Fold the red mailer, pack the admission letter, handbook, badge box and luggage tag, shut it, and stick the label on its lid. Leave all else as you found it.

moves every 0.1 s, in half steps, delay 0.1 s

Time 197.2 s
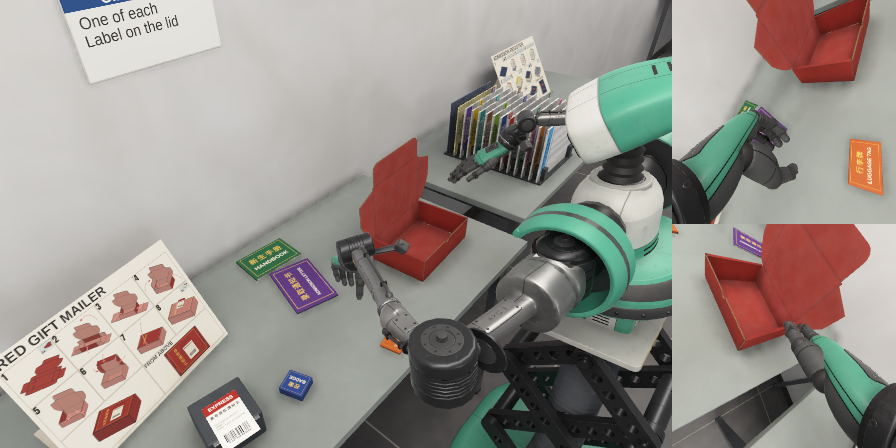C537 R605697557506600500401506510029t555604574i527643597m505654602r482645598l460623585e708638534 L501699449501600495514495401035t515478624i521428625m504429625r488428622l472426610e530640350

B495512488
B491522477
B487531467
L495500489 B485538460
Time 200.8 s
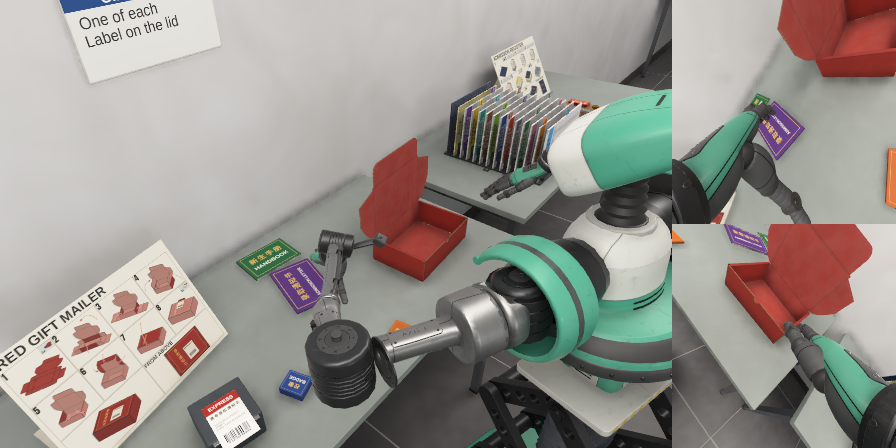C537 R623698527505600498407506536029t555604574i527643597m505654602r482645598l460623585e715638477 L489701458501600496526496404096t515536606i521370607m504370609r488369605l470377586e493641351

L479508526502462502500
L481508526502462502500
L481508526502462502500
L481506526502462502500
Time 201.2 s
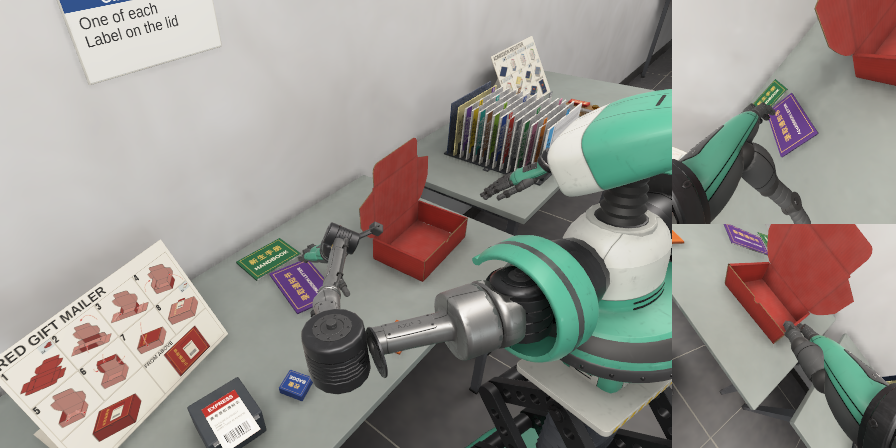C537 R623698527505600498407506536029t555604574i527643597m505654602r482645598l460623585e715638477 L485702463501600498552497415096t515536606i521370607m504370609r488369605l470377586e491642358

L481506526502462502500
L481508526502460502500e495504548
L481508528502460502500e495502548
L481506528502462502500
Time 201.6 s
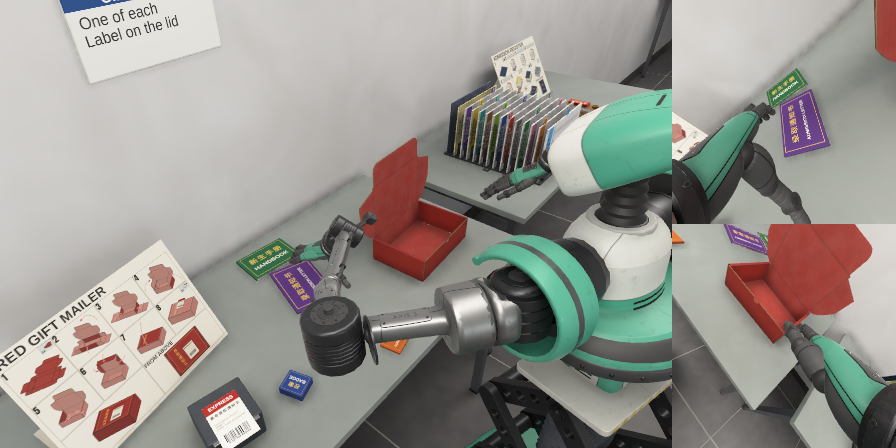C537 R623698527505600498407506536029t555604574i527643597m505654602r482645598l460623585e715638477 L481704469501600499574499432096t515536606i521370607m504370609r488369605l470377586e490644367

L481508526502462500500
L481506526502462500500
L479508526502462502500
L481508526502462502500
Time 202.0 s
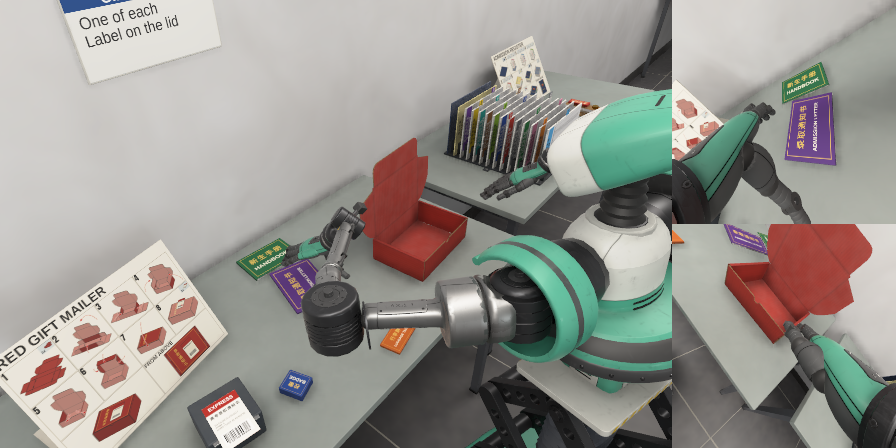C537 R623698527505600498407506536029t555604574i527643597m505654602r482645598l460623585e715639477 L476706475501600501589499455096t515536606i521370607m504370609r488369605l470377586e490645377

L481506526502462502500
L481506526502462502500
L481506528502462502500
L481506528502462500500e516502560
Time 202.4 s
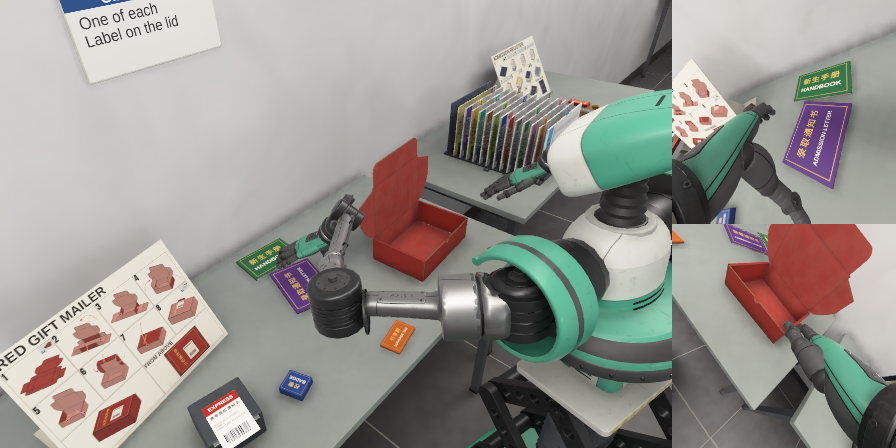C537 R623698527505600498407506536029t555604574i527643597m505654602r482645598l460623585e715639477 L472707480500600502598500481096t515536606i521370607m504370609r488369605l470377586e492648388

L479506526502462500500
L479506526502462502500
L481508526502462502500
L481506528502462502500
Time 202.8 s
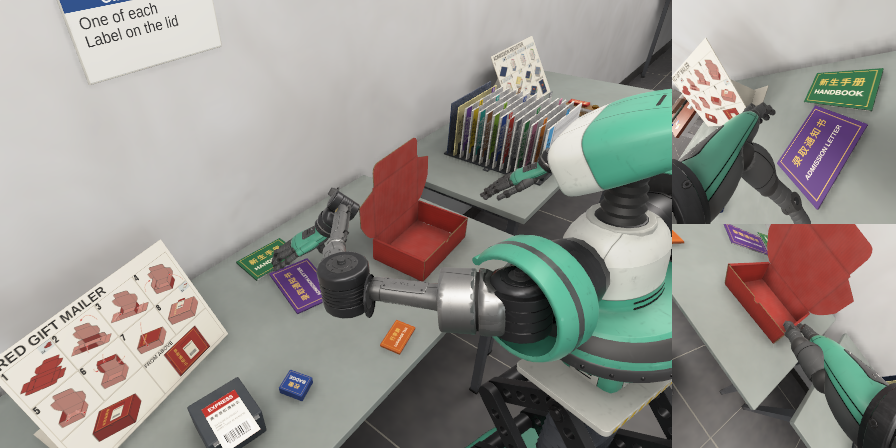C537 R623698527505600498407506536029t555604574i527643597m505654602r482645598l460623585e715638477 L468709486499600503600500509096t515536606i521370607m504370609r488369605l470377586e495649400

L481506528502462502500
L481506528502462502500
L481504526502460502500
L481504526502462502500
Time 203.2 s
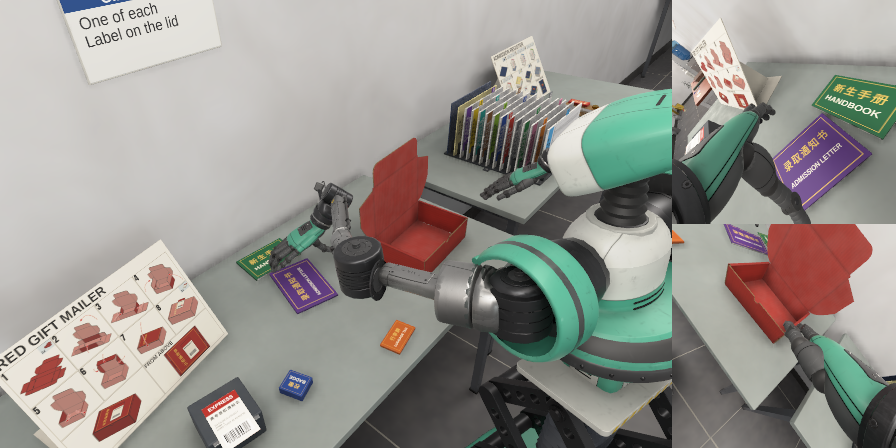C537 R623698527505600498407506536029t555604574i527643597m505654602r482645598l460623585e715638477 L464711492498600504592500539096t515536606i521370607m504370609r488369605l470377586e506651418

L486504519502472502500
L493502509502486502500
hold
hold
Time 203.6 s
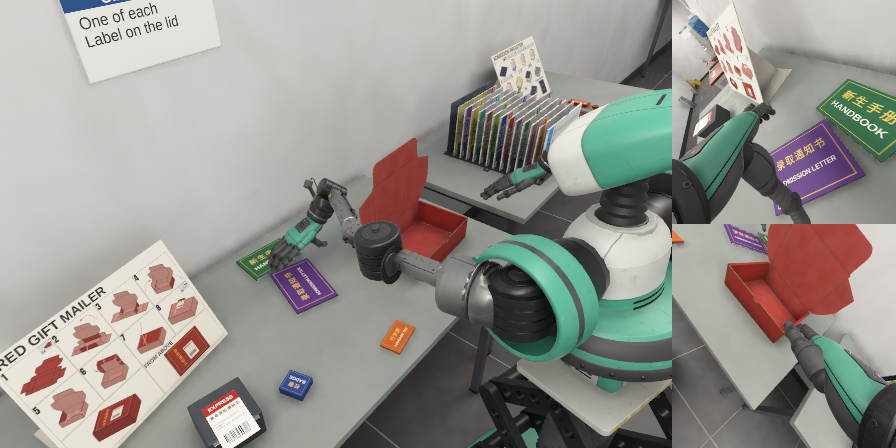C537 R623698527505600498407506536029t555604574i527643597m505654602r482645598l460623585e715638477 L462712495497600504586501551096t515536606i521370607m504370609r488369605l470377586e513651426

hold
hold
L500498500
hold
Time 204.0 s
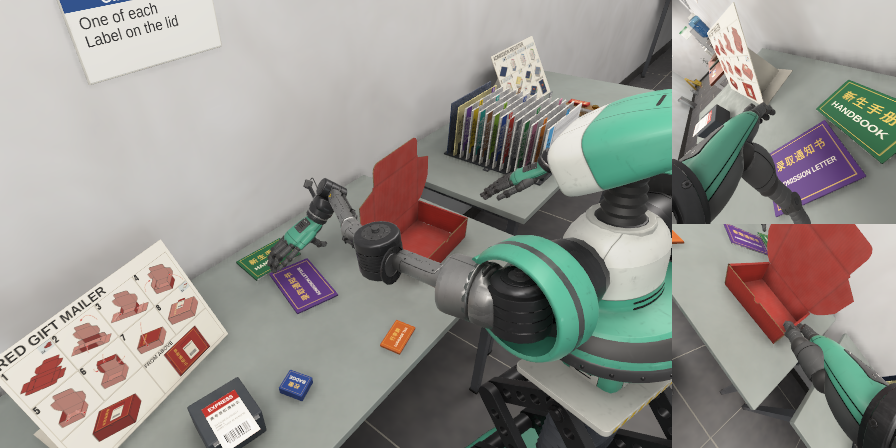C537 R623698527505600498407506536029t555604574i527643597m505654602r482645598l460623585e715638477 L462712495497600504586501551096t515536606i521370607m504370609r488369605l470377586e513651426

L498498500
hold
hold
L502504500i500501501m500501501r500501501l500499498
L502534500t500498501
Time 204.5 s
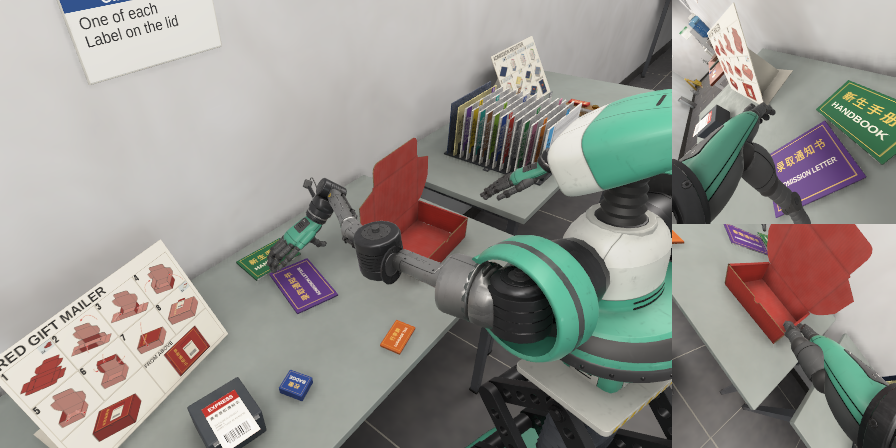C537 R623698527505600498407506536029t555604574i527643597m505654602r482645598l460623585e715638477 L461712495497600504586501551096t515536606i521370607m504370609r488369605l470377586e513651426

L500564500t500496504i500503502m500502501r500501501l500499499
L500576498t500500501i500501500m500501500r500501501
L500566500500502500500t500498502i500502501m500501501
L500550500t500501499i500500501
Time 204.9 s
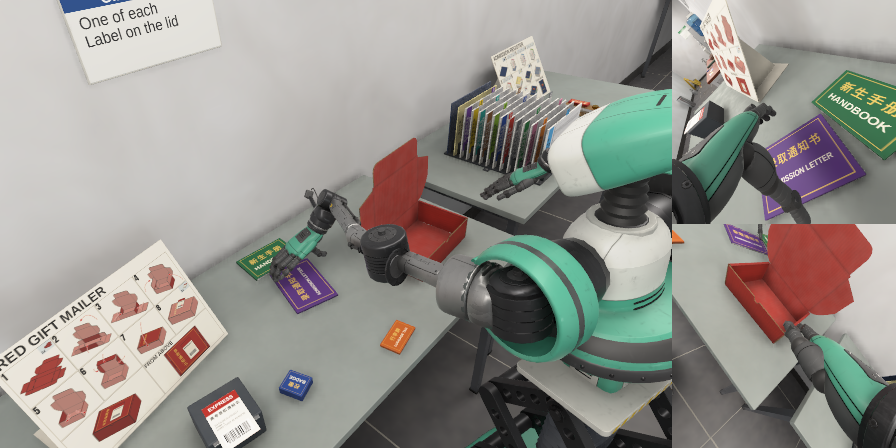C537 R623698527505600498407506536029t555604574i527643597m505654602r482645598l460623585e715638477 L462722495497600504586501551096t515533609i521372608m504372609r488371606l470377586e518656428

L500534500e570510543
L500516500e563504538
hold
hold
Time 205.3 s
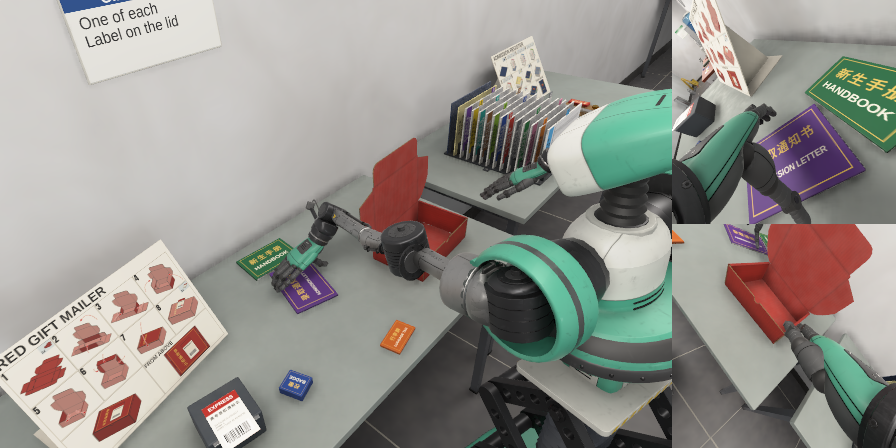C537 R623698527505600498407506536029t555604574i527643597m505654602r482645598l460623585e715638477 L462731494497600504587501550096t515534608i521372609m504372610r488371606l470377585e530658436

hold
hold
hold
hold
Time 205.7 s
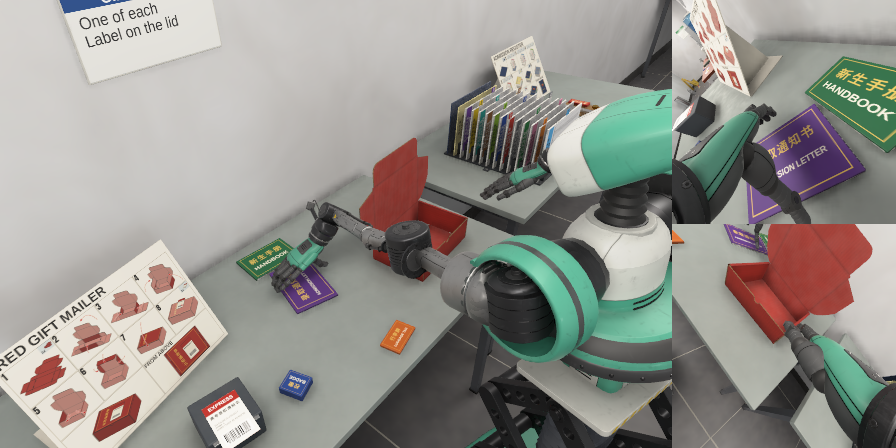C537 R623698527505600498407506536029t555604574i527643597m505654602r482645598l460623585e715638477 L462730495497600504587501550096t515534608i521372609m504372610r488371606l470377585e530658436

L500500496
L499500494 B501501499
L501498494500498500500 B501501498
hold
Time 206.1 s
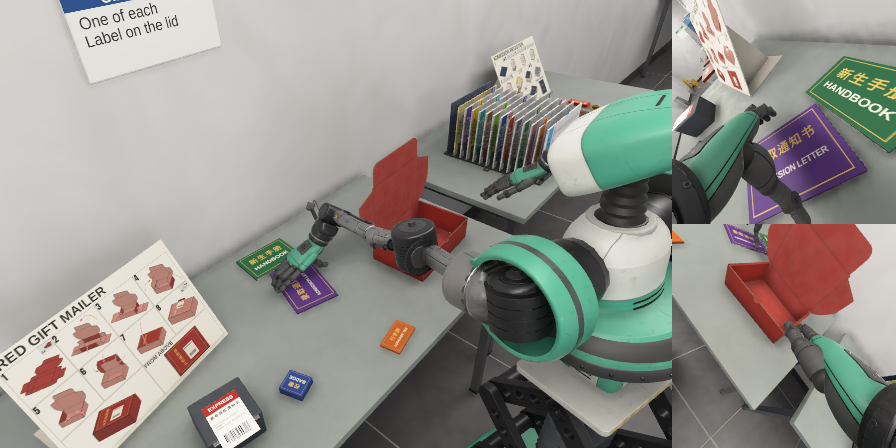C537 R623698527505600498407505536029t555604574i527643597m505654602r482645598l460623585e715638477 L462730494497600504587501550096t515534608i521372609m504372610r488371606l470377585e533658438

hold
hold
L502506500t500499501i500502502m500501501r500501501l500501502
L500512500t500501500i500500499m500500499r499500500l500500499
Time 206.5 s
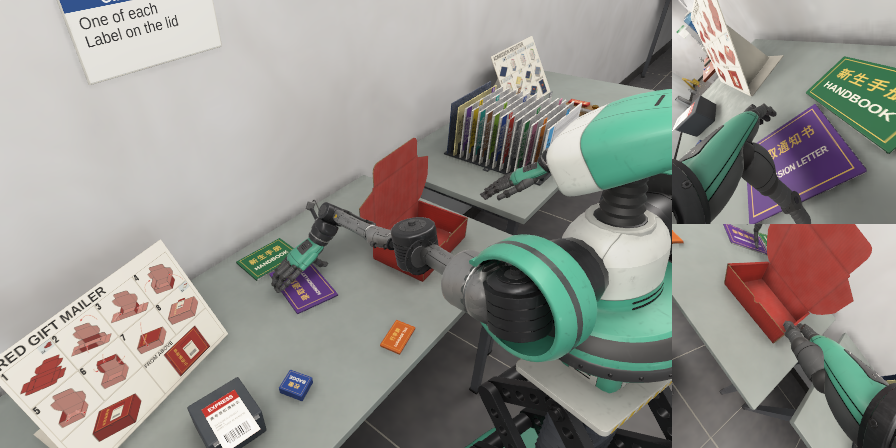C537 R623698527505600498407506536029t555604574i527643597m505654602r482645598l460623585e715638477 L462730494497600504586501550096t515534608i521372609m504372610r488371606l470377585e533658438

L500516500500502500500m500499499r500500499l500499499
L500516498t500501499r500500499e466508479
Li500499500e468506481
hold
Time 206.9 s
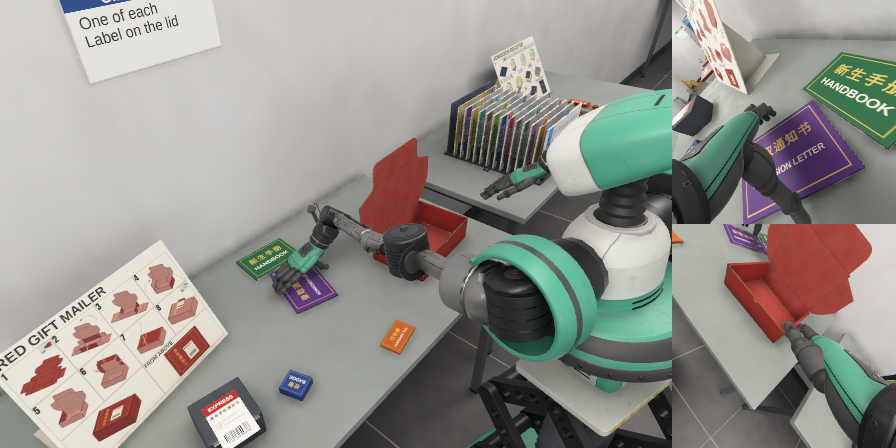C537 R623698527505600498407505536029t555604574i527643597m505654602r482645598l460623585e715638476 L462734494497600504587501550096t515535608i521372608m504371610r487372606l470376585e529660435

hold
hold
Lt500495505i500505504m500505504r500503504l501504504
Lt500496503i500503502m500501501r500504504
Lt500498501i500503502m500501501r500501501l500501501
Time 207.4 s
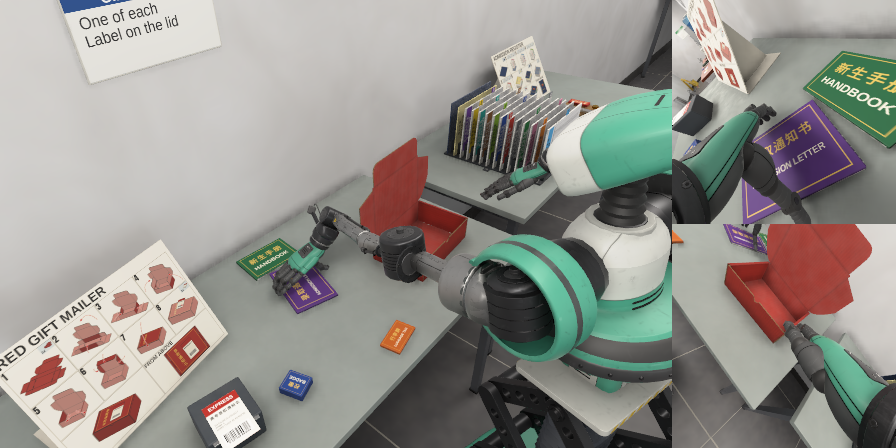C537 R623698527505600498407506536029t555604574i527643597m505654602r482645598l460623585e715638476 L462734494497600504587501550096t515534609i521373610m504372611r488372607l470377586e526660434

Lt500499500m500501500r500502501l500500501
Lt500495503i500504502m500503501r500501501
Lt500499502i500499500m500500501
Lt500498501i500501501m500500501
Lt500502499i500499500m500501501
Lt500499500i500502501
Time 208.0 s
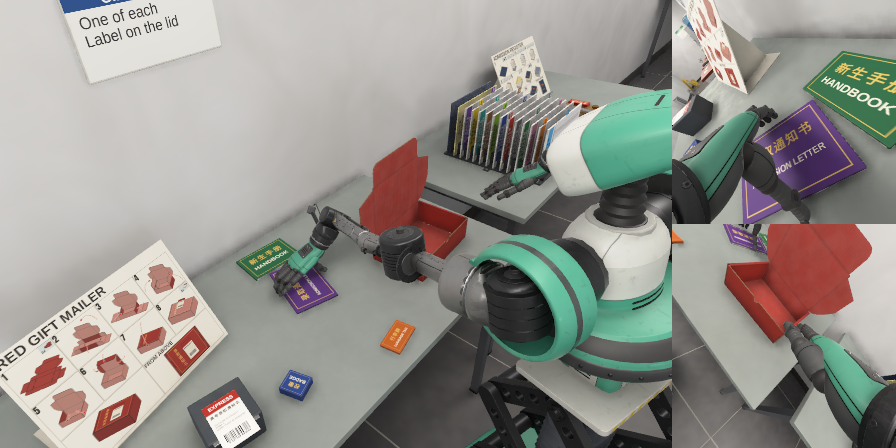C537 R623698527505600498407506536029t555604574i527643597m505654602r482645598l460623585e715638476 L462734494497600504587501550096t515529612i521377613m504375613r488376610l471380589e526660434

L500502500t500495503i500504502m500502501
Lt500501499i500501500m501500500
Lt500499501i500501501m500501500
Lt500496503i500503502m500502501
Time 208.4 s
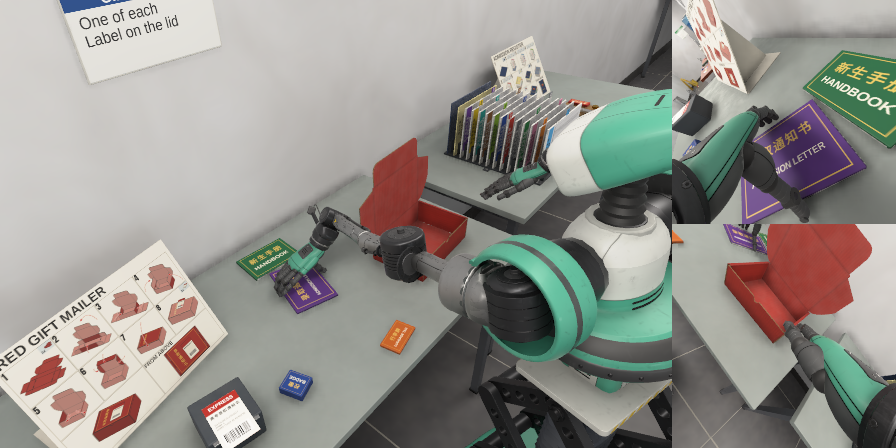C537 R623698527505600498407506536029t555604574i527643597m505654602r482645598l460623585e715638476 L462734494497600504587501550096t515528613i521379614m504376613r488376610l471380589e527660434

Lt500494504
Lt500504498i500497498m500499500
L500494500t500509494i500493495m500496497r500498498l500498498e490498495
L500486500
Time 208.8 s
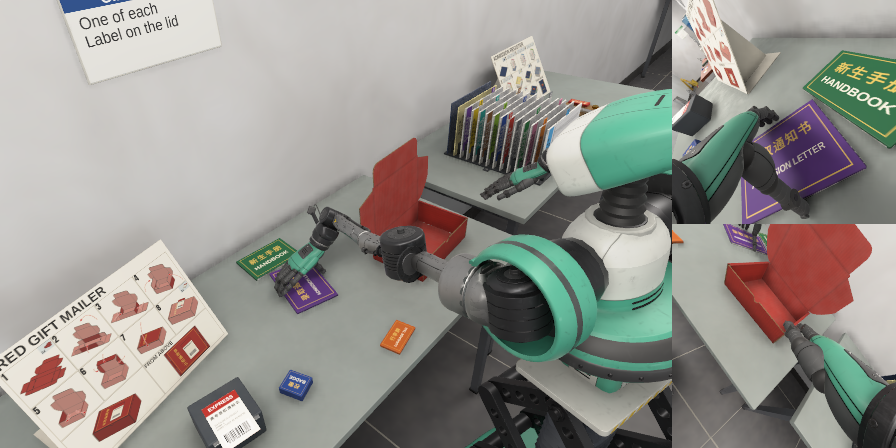C537 R623698527505600498407506536029t555604574i527643597m505654602r482645598l460623585e715638476 L462734494497600504587501550096t515527615i521379614m504377614r488375610l471380589e527660434

L499478492t500506495i500494495m500495496r500495496l499497496
L500474480500498500500t500505495i500495496m500495496r500495496l499496496
L499474464500496500500
L501476448500494500500
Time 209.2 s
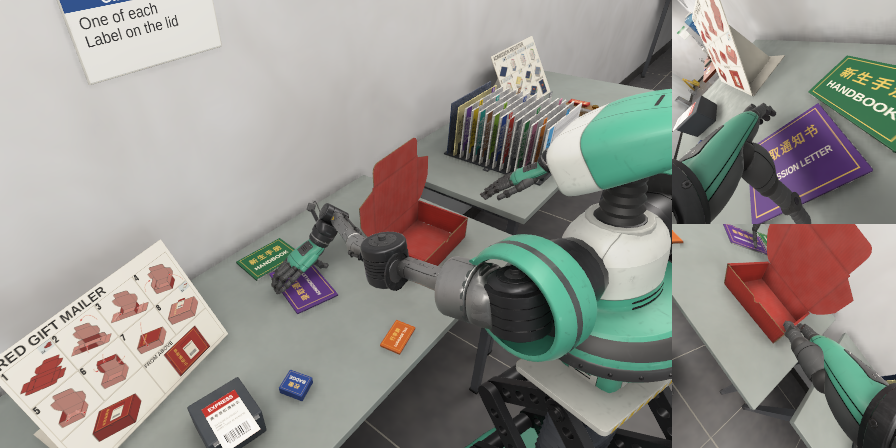C537 R623698527505600498407506536029t555604574i527643597m505654602r482645598l460623585e715638476 L462729492496600504586501550096t515535607i521371608m504371609r488370605l470376585e516659427

L502478436500494498500
L503478432498492498500
L501482444498494498500
hold
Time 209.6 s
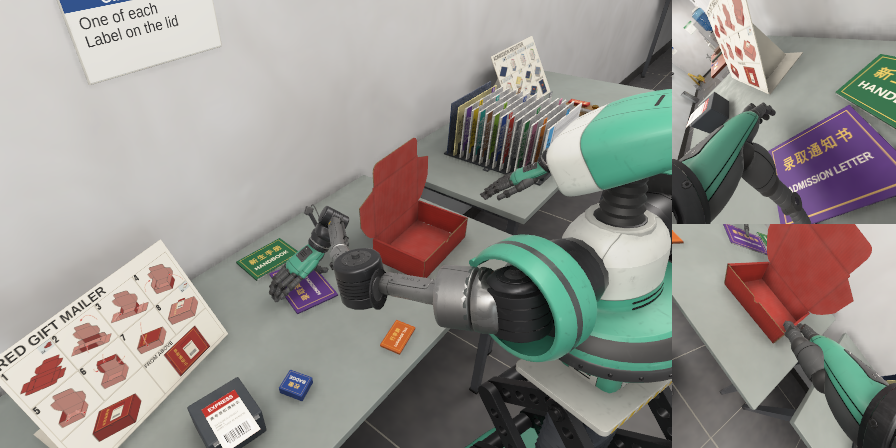C537 R623698527505600498407506536029t555604574i527643597m505654602r482645598l460623585e715638476 L462724480496600504584502554096t515536606i521371607m504370608r488369605l469375583e503657412

L501498492
hold
hold
B503500498
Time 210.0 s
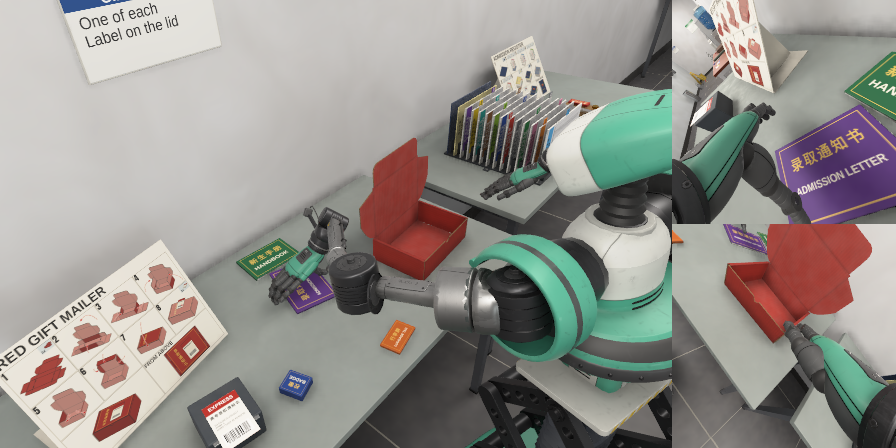C537 R623698527505600498407506536029t555604574i527643597m505654602r482645598l460623585e715638476 L462724478496600503584501555096t515536606i521371607m504370608r488369605l469375583e500656409

B509502491
B517503483
L498504504 B522503478
B521502481
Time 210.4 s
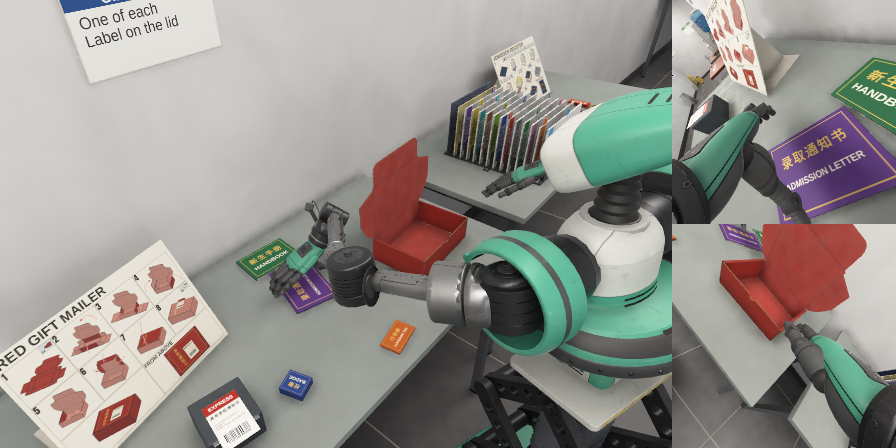C537 R625697530505600498408505539029t555604574i527643597m505654602r482645598l460623585e714638477 L462723486496600504585501552096t515536606i521371607m504370608r488369605l469375583e499656414

B513502488
hold
hold
hold
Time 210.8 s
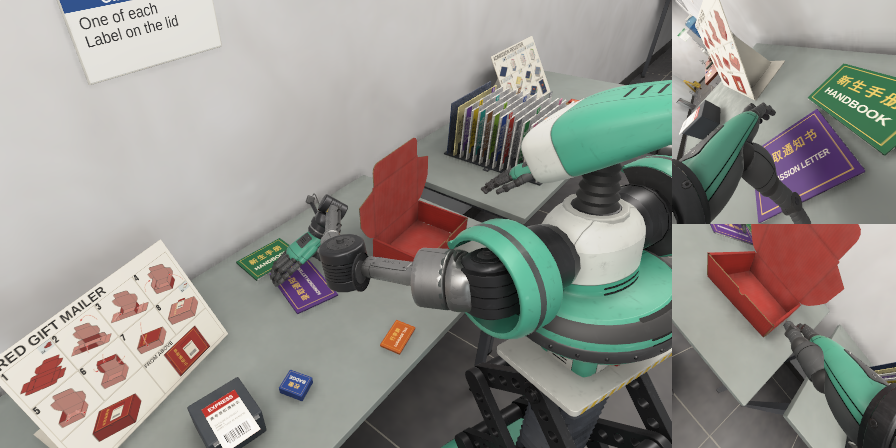C537 R625698534505600497409506542029t555604574i527643597m505654602r482645598l460623585e714638478 L462724495497600503587501550096t515536606i521371607m504370608r488369605l469375583e496656423

hold
hold
hold
hold
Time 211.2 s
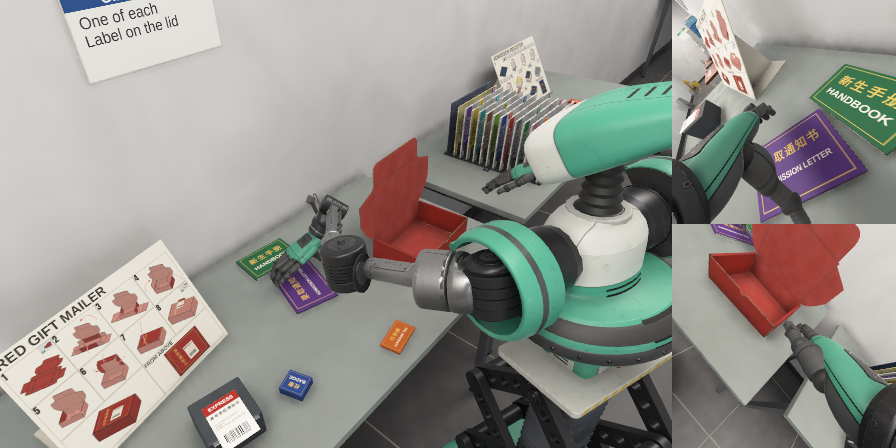C537 R625698534505600498409506542029t555604574i527643597m505654602r482645598l460623585e714638477 L462724494497600503587501550096t515536606i521371607m504370608r488369605l469375583e496656423

hold
hold
hold
L498518500t500499500r500502501l500501502
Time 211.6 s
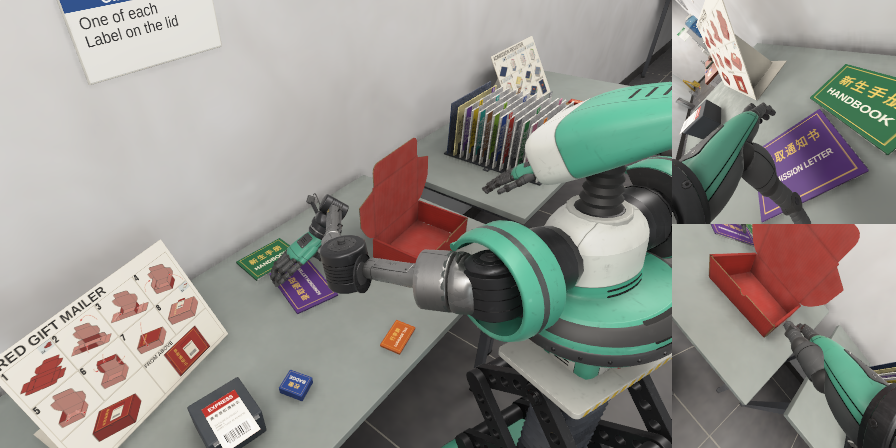C537 R626698534505600498409505542029t555604574i527643597m505654602r482645598l460623585e714638478 L462724494497600504587501550096t515536606i521371607m504370608r488369605l469375583e496656423

L498534500t500497502i500502501m500501501
L498538498t500498502m500502502
L500530500t500498502m500501501
L500526500t500495504i500503502m500502501
